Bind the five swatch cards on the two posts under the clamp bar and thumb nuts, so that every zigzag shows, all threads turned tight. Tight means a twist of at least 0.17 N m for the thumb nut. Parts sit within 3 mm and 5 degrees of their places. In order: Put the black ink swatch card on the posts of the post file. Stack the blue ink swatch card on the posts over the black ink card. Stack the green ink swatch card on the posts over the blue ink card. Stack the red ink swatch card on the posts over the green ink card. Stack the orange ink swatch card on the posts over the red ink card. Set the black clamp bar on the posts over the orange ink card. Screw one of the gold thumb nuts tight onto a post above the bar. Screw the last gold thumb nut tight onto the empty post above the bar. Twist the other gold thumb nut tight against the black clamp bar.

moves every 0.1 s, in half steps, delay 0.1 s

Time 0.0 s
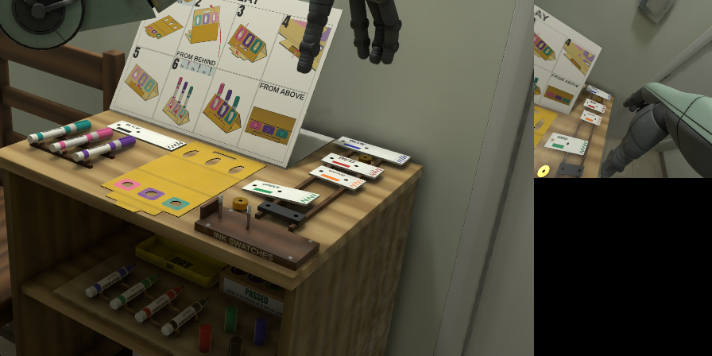C526 R532571509500600500573500569115t519487648i527625649m505626650r484626645e438550465

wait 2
Ri501500500m501500500r500488501
Ri502500500m502500500r500451492
Ri503500500m502500500r502430465
Rm502500500r503439437
Rr504471444
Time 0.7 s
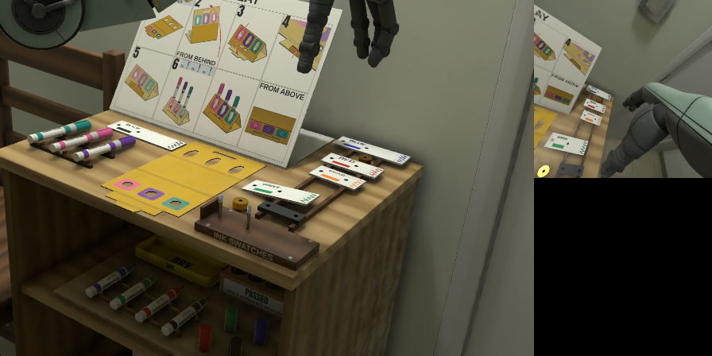C526 R532571509500600500573500569115t519487648i529625649m507626650r483578636e438550465

hold
Rr500500491
Ri500499500
R492500505t500504501i500494501m500496500
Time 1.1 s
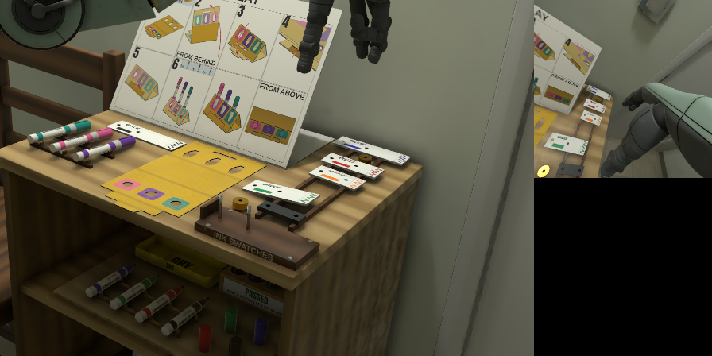C526 R532571509500600500573500569115t519487647i530625649m508626650r487549581e438550465

R481500512500498500500t500507501i500491501m500493500
R463500522t500510501i500489500m500490500
R451498531500496500500t500510500i500489500m500489500
R434500539500494500500t500510500i500489500m500489500
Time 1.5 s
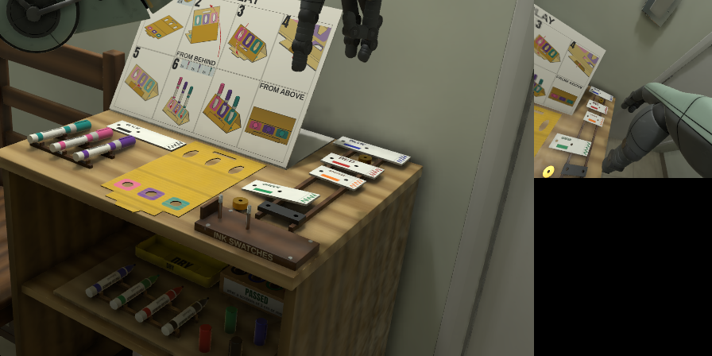C526 R528571512500600500572500569104t520494649i530615650m508619650r487548580e436551466

R422500546500494500500t500511500i501490500m500489500
R413502552500494500500t500511500i501489500m500489500
R411500553499494502500t500511500i500489500m500489500
R411500553501494503500t500511500i500489500m500489500
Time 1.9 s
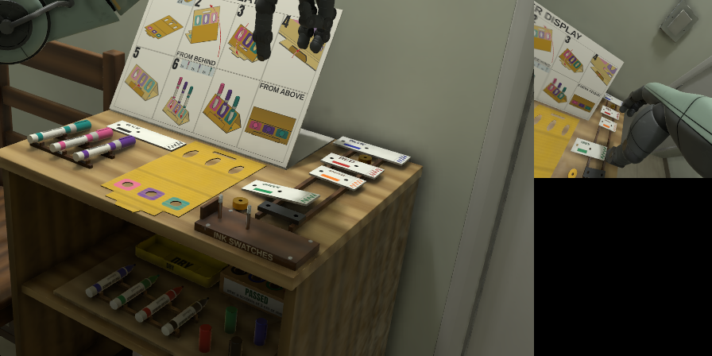C526 R512571522501600500569499572077t520507649i531602650m508605650r487548580e425557468

R412500554501492503500t500510500i500494500m500489500
R412500554499492502500t500510500i500495500m500494500
R413500552500494500500t500502500i500496500m500495500
R411500553502494501500t500502500m500496500
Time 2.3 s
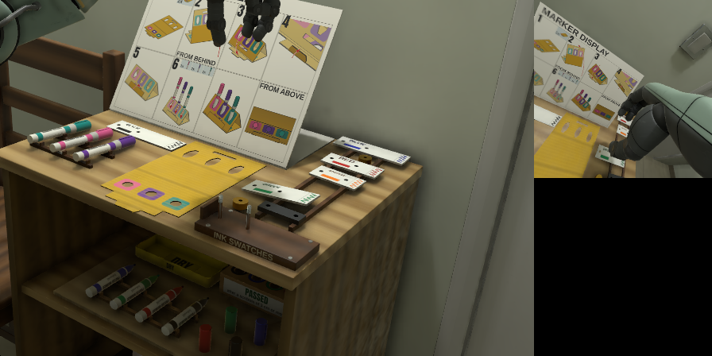C526 R492571533500600499565500576053t520520649i531592650m508592650r487548580e415560470

R411500553502492501500t500499500i500499500m500499500
R412500554499492502500t500507499i500497499m500497499r500500498
R412502554501494503500t500501500i500499500m500499500r500500499
R415504558502494501500t500501500i500499500
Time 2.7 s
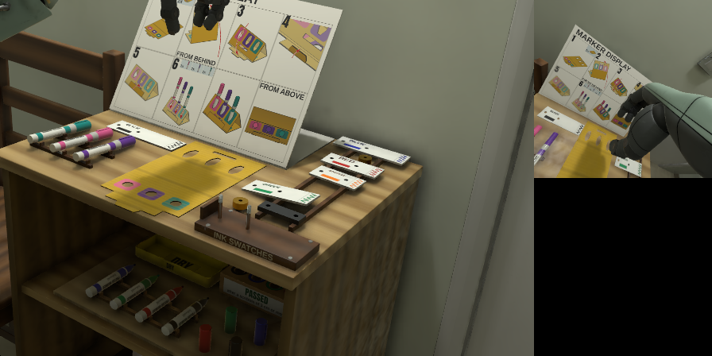C526 R473571545501600499561500579048t520522649i531588650m508589650r487548580e405563471

R418508560500492500500t500506500i500497500m500497500r500500499
R427516565499492502500t500501500i500501500m501500500r500500501
R438524570501494503500
R459530566502494501500m500502500
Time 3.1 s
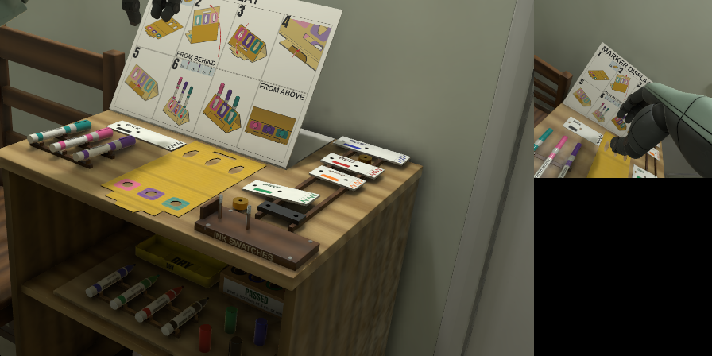C526 R455573558501600499557500582041t520527649i531586650m508587650r487548579e400563473

R483534558
R499532544502496501500
R507524530
R509514515
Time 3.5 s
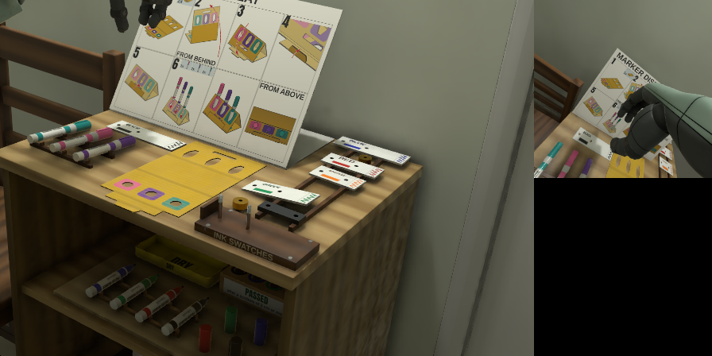C526 R449580571500600499554501584045t519524649i531588650m508589650r487548580e399562478

R504506505
hold
hold
hold
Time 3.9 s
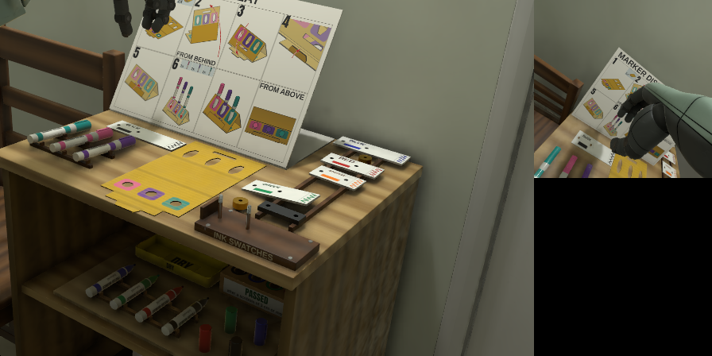C526 R450582573500600500554500584045t519524649i531588650m508589650r487548580e399562479

R501504498
R501514498e499514497
R500526500e500528500
R500536500e500538500
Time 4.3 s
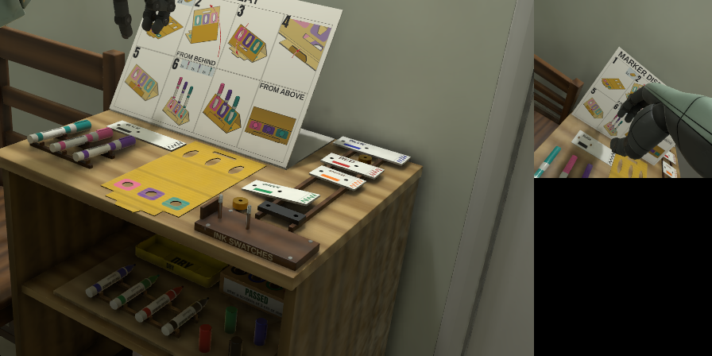C526 R450583573500600500554500584045t519524649i531588650m508589650r487548580e399563478

R500544500e499542497
R500552500e498544496
R500548500e499542497
R500540500e500540500
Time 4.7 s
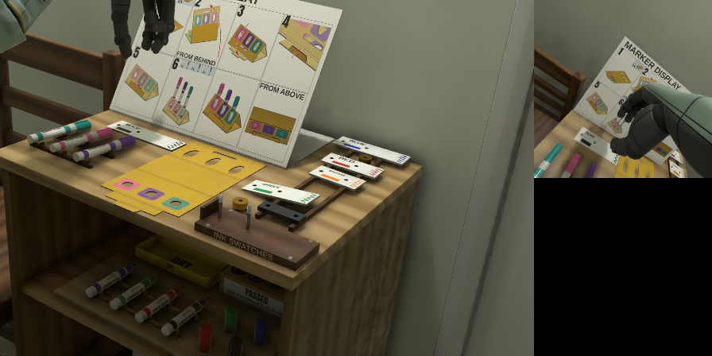C526 R450593573500600500554500584045t519524649i531588650m508589650r487548580e399572478

R500538500e500540500
R500540500e500540500
R500538500e500540500
R500538500e500540500
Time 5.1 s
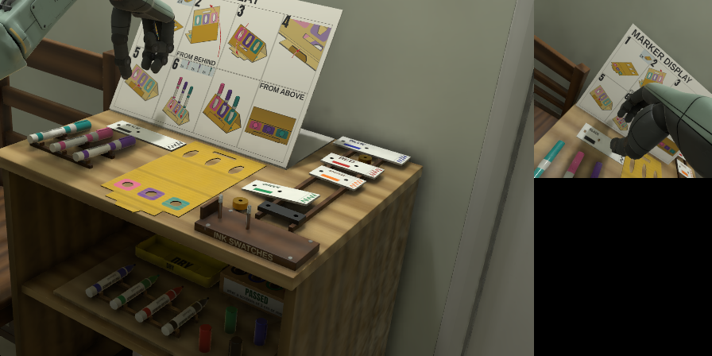C526 R450602573500600500554500584045t519524649i531588650m508589650r487548580e399581478

R500538500e500540500
R500542500e500540500
R500538500e500540500
R500538500e500540500
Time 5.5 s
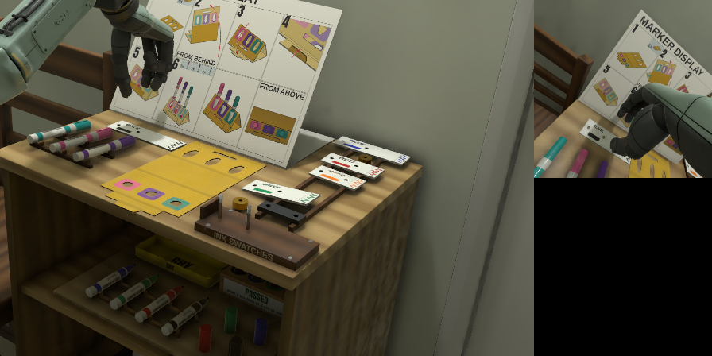C526 R450611573500600500554500584045t519524649i531588650m508589650r487548580e399590478

R500540500e500540500
R500538500e500540500
R500530500e502538504
R500516500e502528504
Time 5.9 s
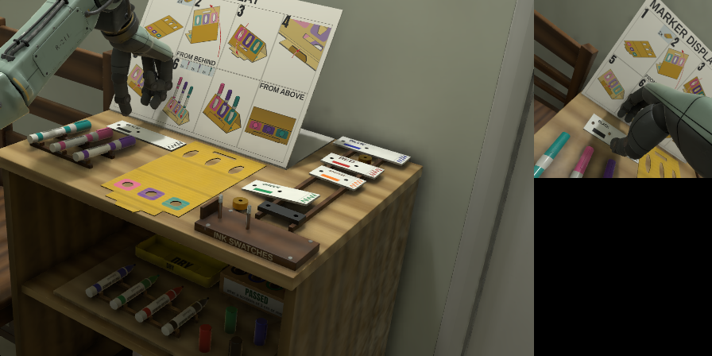C526 R450620573500600500554500584045t519524649i531588650m508589650r487548580e399598478

R500506500
hold
hold
hold
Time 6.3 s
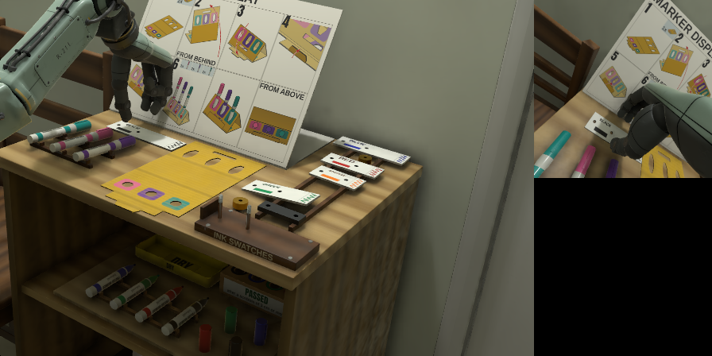C526 R450622573500600500554500584045t519524649i531588650m508589650r487548580e399602478

hold
R502514501
R503526499
R503532499
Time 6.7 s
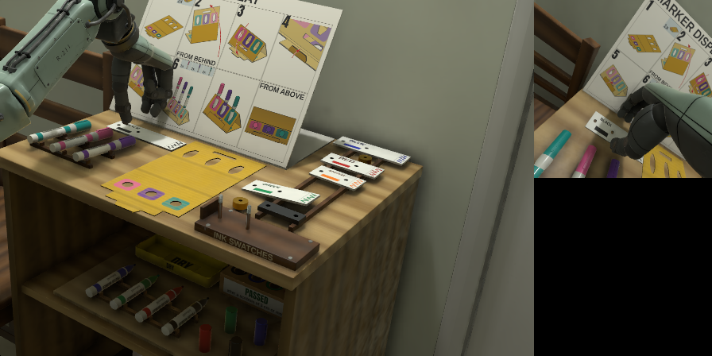C526 R450624573500600500554500584045t519524649i531588650m508589650r487548580e399602478

R503532499
R502526501
R500518500
hold
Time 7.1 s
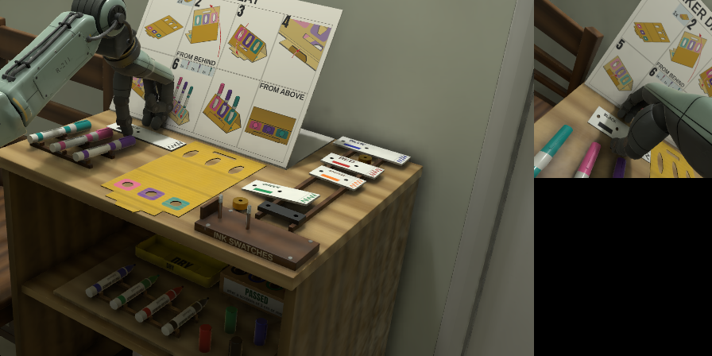C526 R451630573500600500554500584045t519524649i531588650m508589650r487548580e398603476

hold
Rt500502500i500499500m500499500
Rt500505500i500495500m500495500
hold
Rt500505500i500495500m500495500
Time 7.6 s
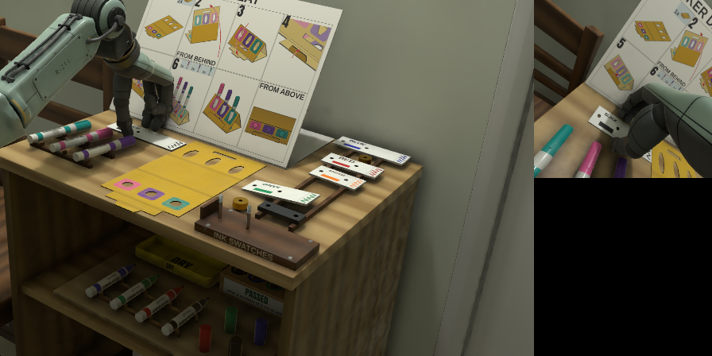C526 R451630573500600500554500584040t520527649i531586650m508586650r487548580e398603476

Rt500504500i500495500m500495500
Rt500504500i500495500m500495500
Rt500501500i499500500m501500500
Rt500503499i499499499m500499499r500500499
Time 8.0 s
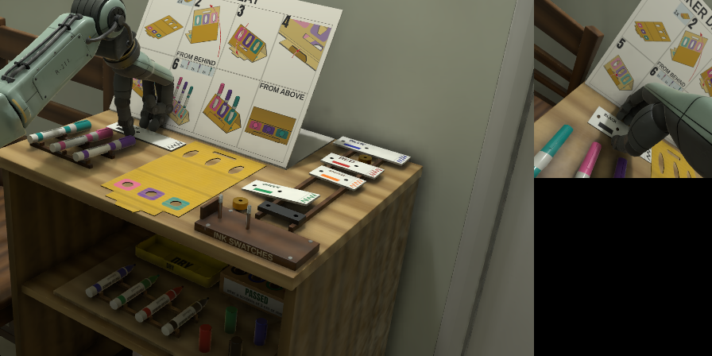C526 R451630573500600500554500584032t520530649i531581650m508581650r487548580e398603476

Rt500505499m500499499r500500496
hold
Rt500506499i500497500m500497499r500500496
Rt501506499m500496499r500500497
Rt501506499i500497500r500500497
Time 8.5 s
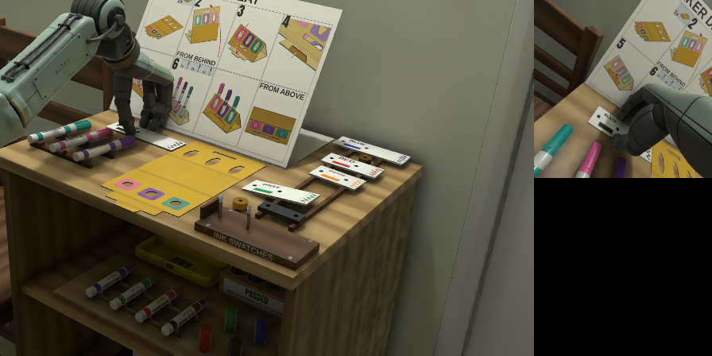C526 R451630573500600500554500584028t519534648i530580649m508581649r487548576e398603476

R500502500i500497499m500496499r500500497
R500492500t501506499r500501497
R500478500r500501497
R501456498r500501497
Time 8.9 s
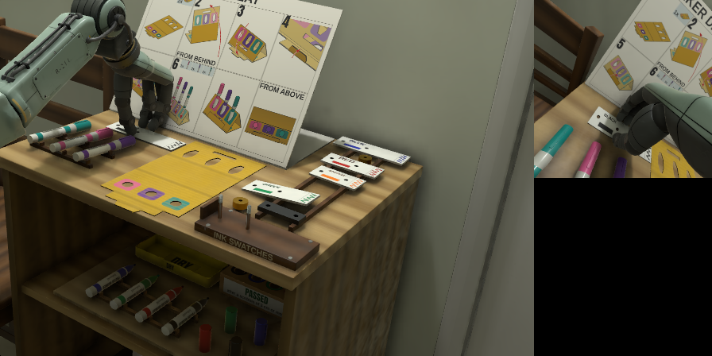C526 R451629573500600500554500584025t520535648i530578649m508581649r487549572e398603476

R504442493
R518438471r500501498
R533444447
R545462427
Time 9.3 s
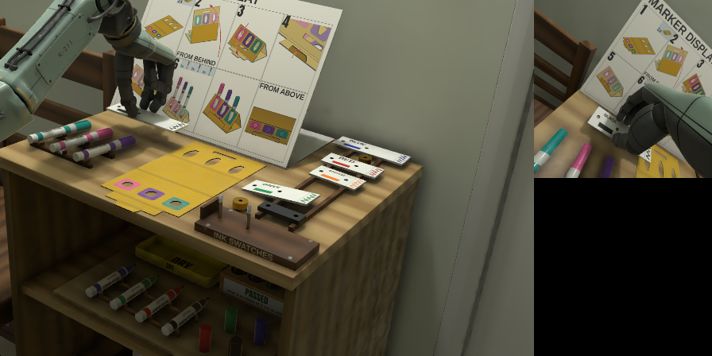C526 R452618570500600500554500584025t520535648i530578649m508581649r487550569e400602478

R553480415500498500500r499501499
R556494410
R558500411
R556502410
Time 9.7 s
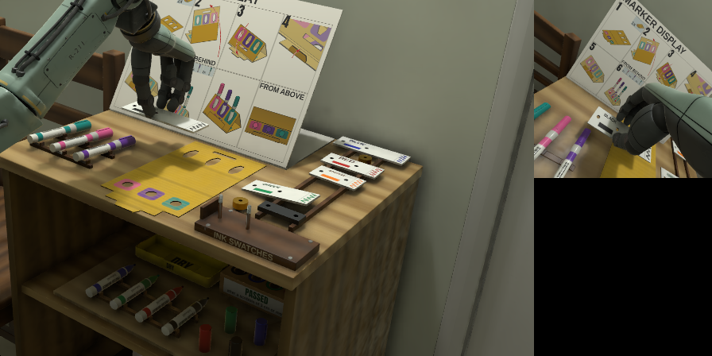C526 R463612553500600501553499585025t520535648i530578649m508581649r486551568e402603472

R557500408
R557500408
R556502410
R555500412
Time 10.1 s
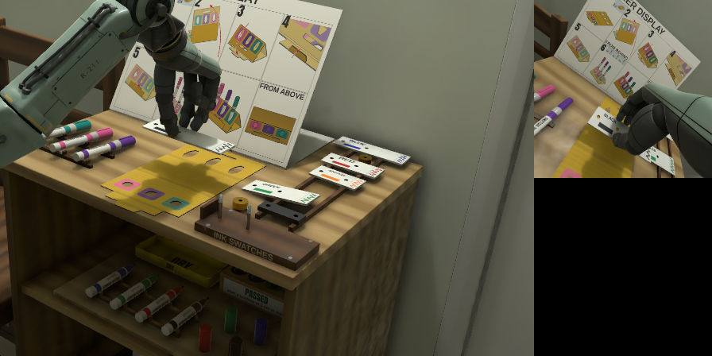C526 R476613533500600501553499585025t520535648i530578649m508581649r486551568e404604465

R556500413
R558500411
R556500410
R556500410498500499500
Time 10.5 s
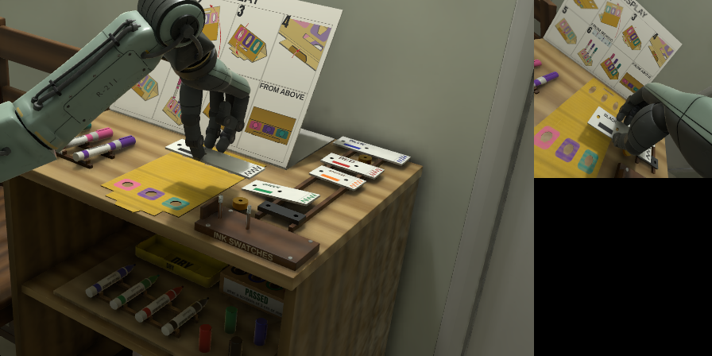C526 R488613513500600501553499585025t520535648i530578649m508581649r486551568e409603460

R555500412
R551500418
R544502429
R536506442
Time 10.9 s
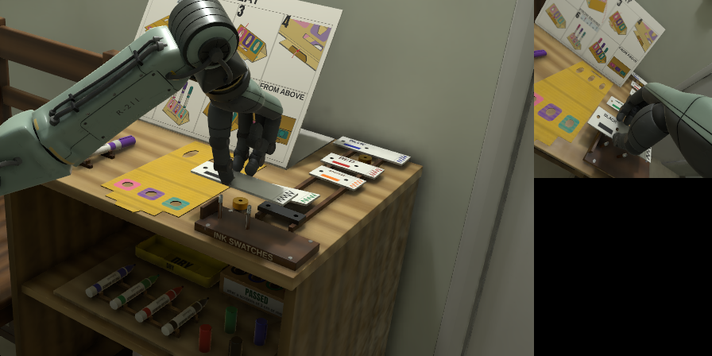C526 R500613494500600501553499585025t520535648i530578649m508581649r486551568e416601455

R526508457
R514510478
R504512493
hold
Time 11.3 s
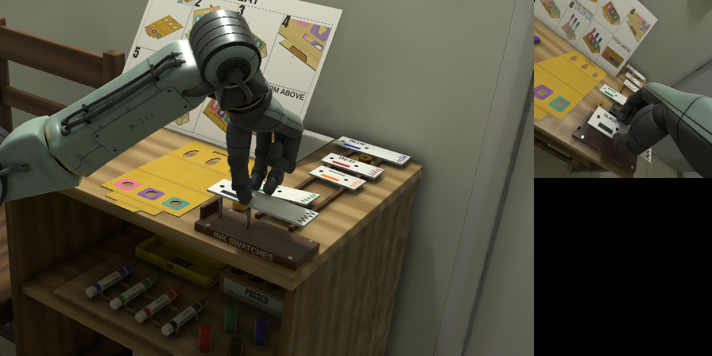C526 R506615484500600501553499585025t520535648i530578649m508581649r486551568e419600452

R499502502
hold
hold
hold
R497502501
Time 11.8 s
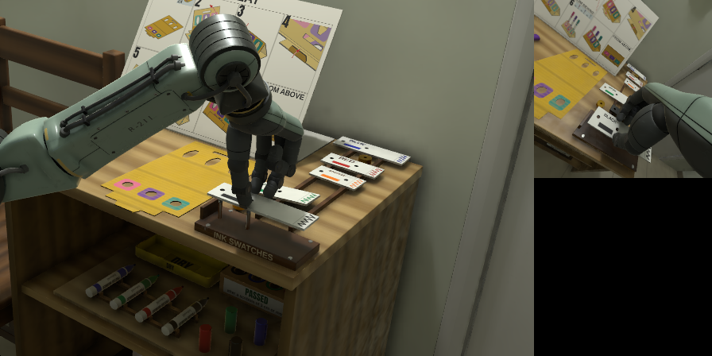C526 R506616484501600500553499585025t520535648i530578649m508581649r486551568e419600452

R497506498
R498510499
R500508500
hold
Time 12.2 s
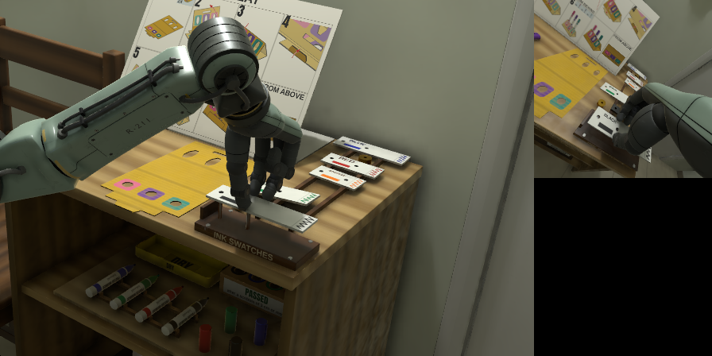C526 R505617484501600500553499585025t520535648i530578649m508581649r486551568e418601452

hold
R498502499
R498504499
R500508500500502500500
R500510500
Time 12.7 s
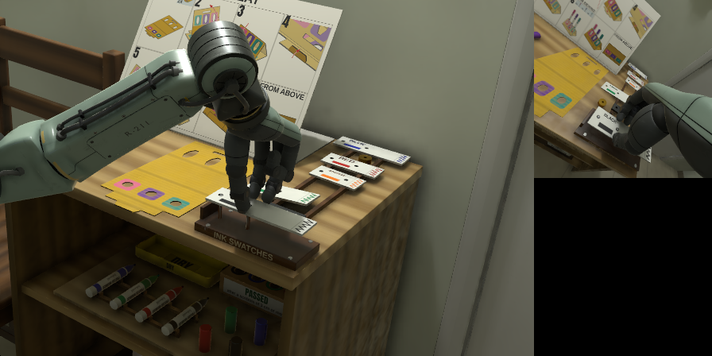C526 R505618484501600500553499585025t520535648i530578649m508581649r486551568e417601452

R499510502
R500508500
hold
R500502500
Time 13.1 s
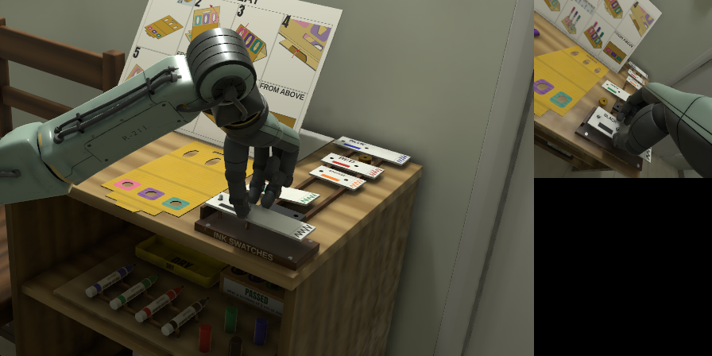C526 R505620484501600500554499584025t520535648i530578649m508581649r486551568e416601452

hold
hold
R500504500
R500510500
R500516500
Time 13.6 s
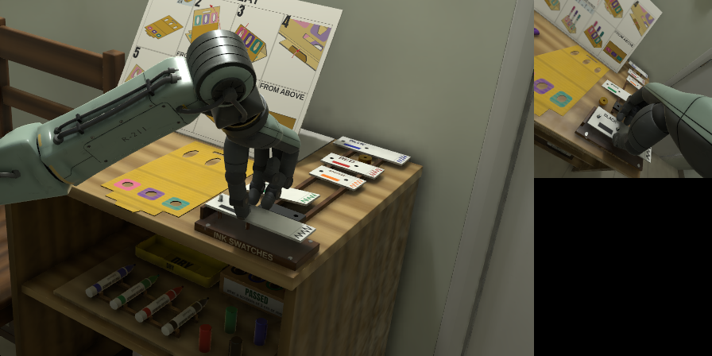C526 R505620484501600500554500584025t520535648i530578649m508581649r486551568e416601452

R500518500
R500518500
R498516499
R501512498
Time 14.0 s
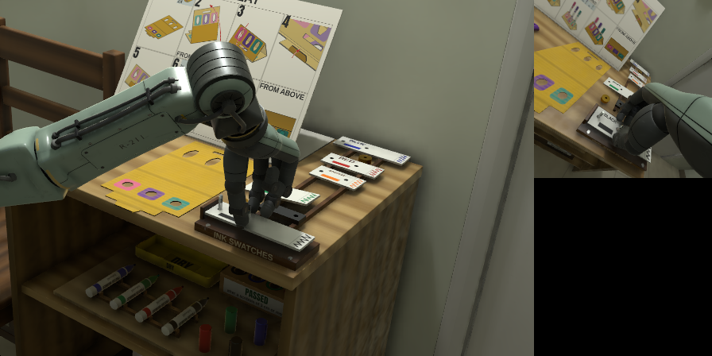C526 R505624484500600500554500584025t520535648i530578649m508581649r486551568e415602452

R501508498
hold
hold
hold
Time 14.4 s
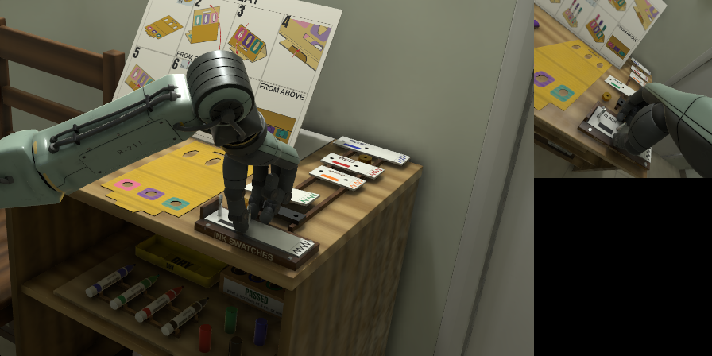C526 R505626484501600500554499584025t520535648i530578649m508581649r486551568e414602452

Rt500501500i500503501m499500500r500500501
R500498500t500482503i500516504m500518503r501498505
R500496500t500465502i501540502m500531503r500500508
R500494500t500458500i500543499m500537501r501498510
R499484502t500470498m500528498r500498508
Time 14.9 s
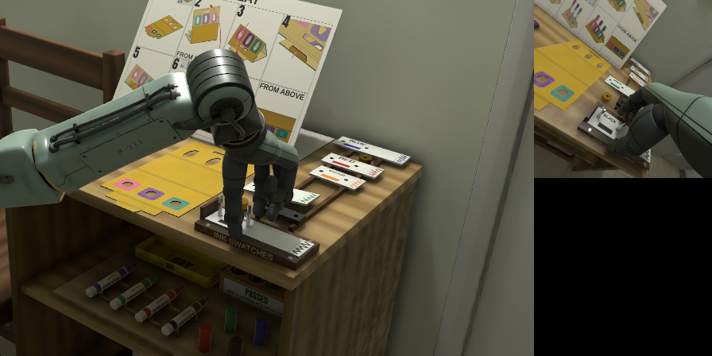C526 R505626484501600500554500584074t519512651i531605653m508603653r486550574e414602452

R501468503t500483496m500517497
R502450504t500493498i500503499
R506438509497498501500m500503499
R522432530
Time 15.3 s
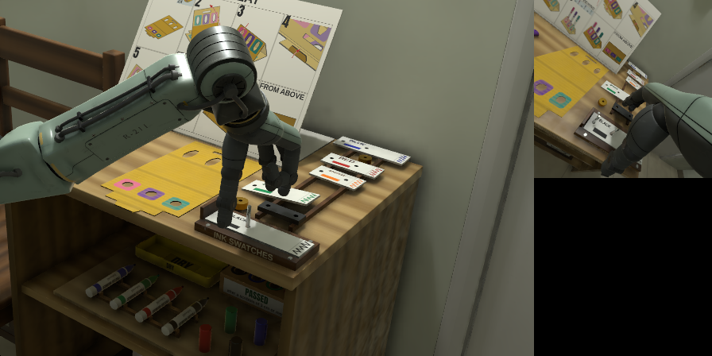C526 R506617485501600500554500584115t519488648i530625649m508626650r486548580e417601452

R538434552496498502500
R550450571493498503500
R558470581494500501500
R559484586496500500500
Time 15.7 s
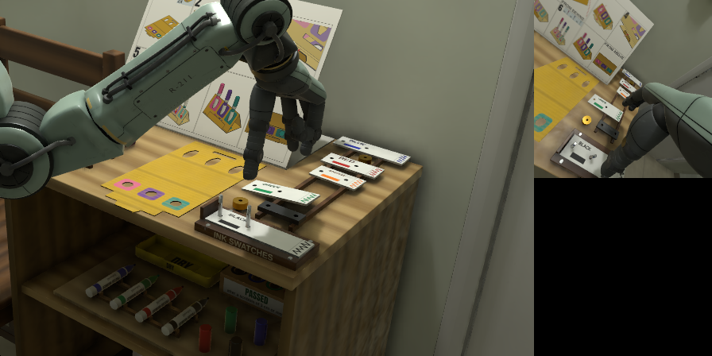C526 R515605497499600496553504585115t519487647i531625649m508626650r486548580e431595458

R561490587496498500500
R561492585496498500500
R558494581496500500500
R551496569497500498500
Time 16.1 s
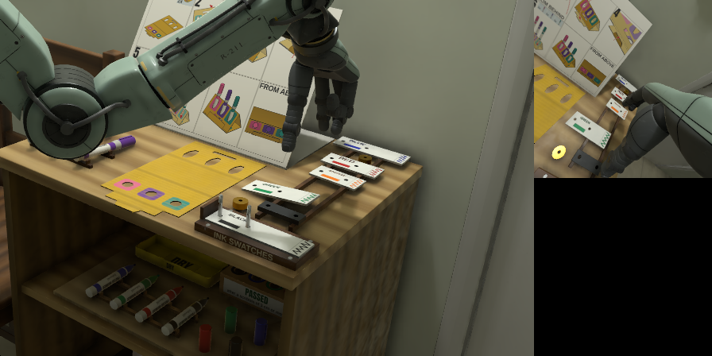C526 R528603515498600492552508585115t519487647i531625649m508626650r486548580e444585468

R541496556497500498500
R529496541
R520498529499500497500
R510502514
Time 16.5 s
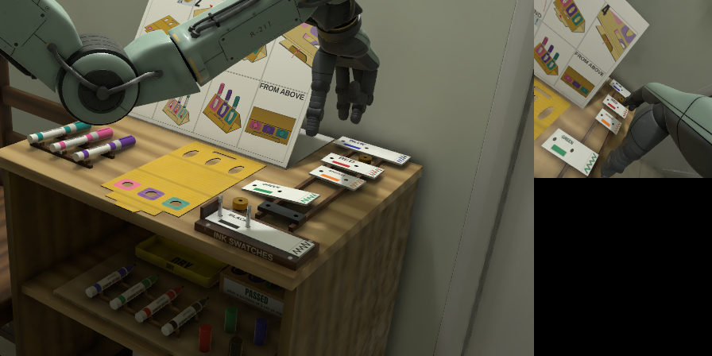C526 R536601527498599489552511585115t519487648i531625649m508626650r486548580e452576476

R505500503
hold
hold
hold
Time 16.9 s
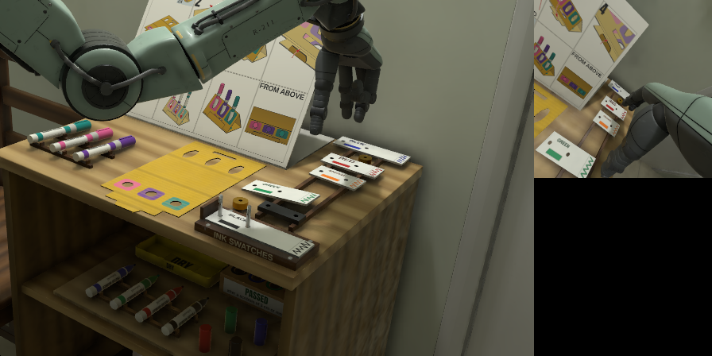C526 R537602528499599489552510585115t519487647i531625649m508626650r486548580e453575477

hold
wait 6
R500504500
R500516500e500516500
R500532500e500534500
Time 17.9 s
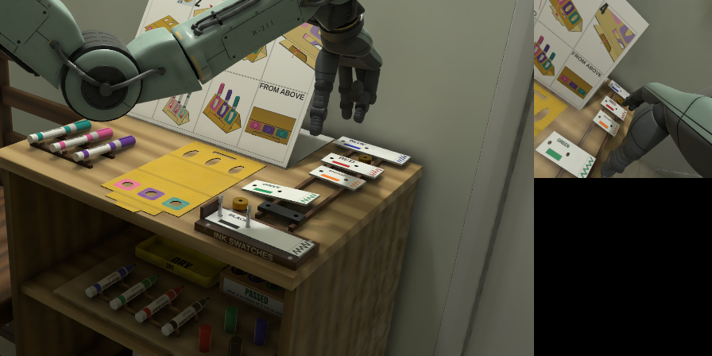C526 R537602527499599489552510585115t519487647i531625649m508626650r486548580e452575477

R500546500e500544500
R500552500e498544499
R500546500e498542499
R500540500e500540500
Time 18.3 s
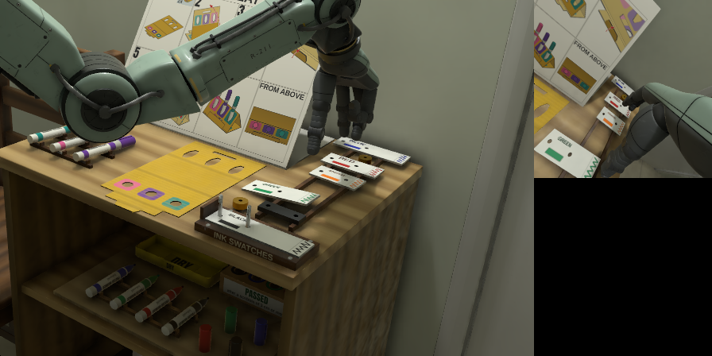C526 R537611527499599489552510585115t519487647i531625649m508626650r486548580e452584477

R500536500e502540501
R500536500e502540501
R500526500e504536500
R500512500e504520500
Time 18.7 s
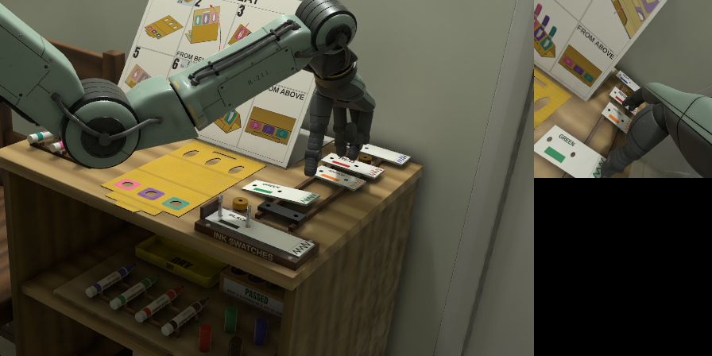C526 R537620527499599489552510585115t519487647i531625649m508626650r486548580e452593477

hold
hold
hold
hold
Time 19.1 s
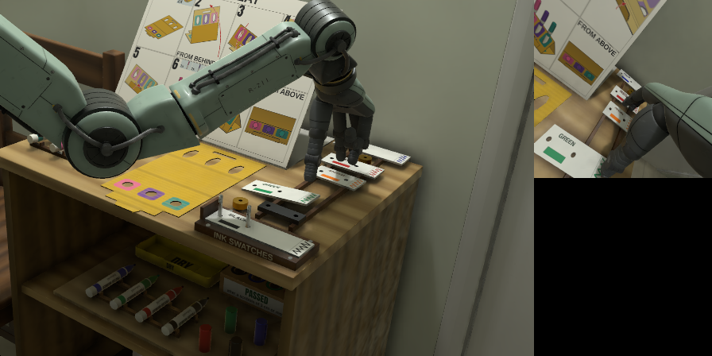C526 R537621527499599489552510585115t519487647i531625649m508626650r486548580e453595477

hold
hold
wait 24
R498506499
R497512498
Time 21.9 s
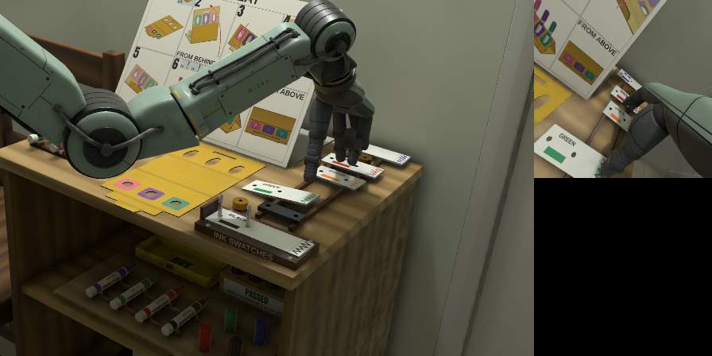C526 R537622527499599489552510585115t519487647i531625649m508626650r486548580e453595477

R498518499
R500518500
R497514501
R498510499
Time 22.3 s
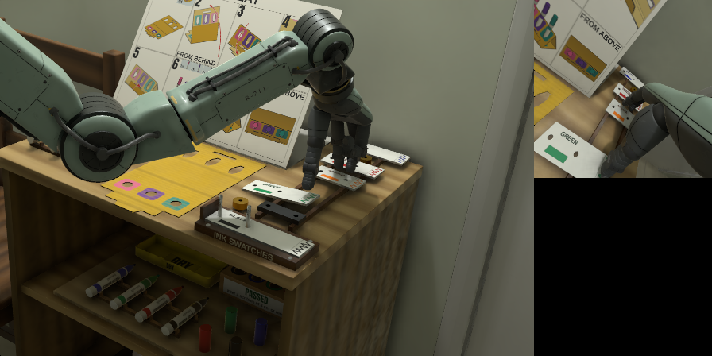C526 R537625527499599489552510585115t519487647i531625649m508626650r486548580e451597477

R496504495
R491502488
R488502478499500502500
R485500472
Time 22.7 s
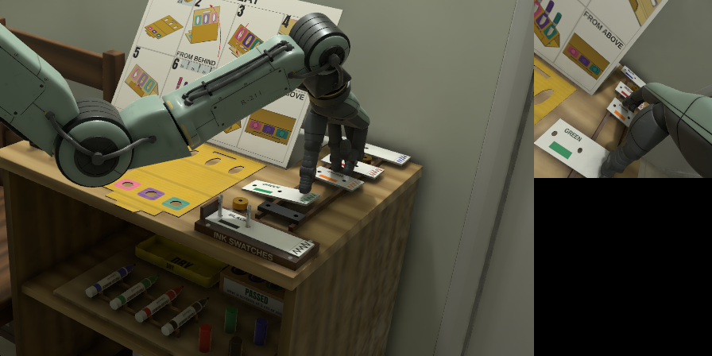C526 R535626525499599489552510585115t519487647i531626649m508626650r486548580e450598476

R481500470
R480502468i500498500
R484500473i500498501
R487498480
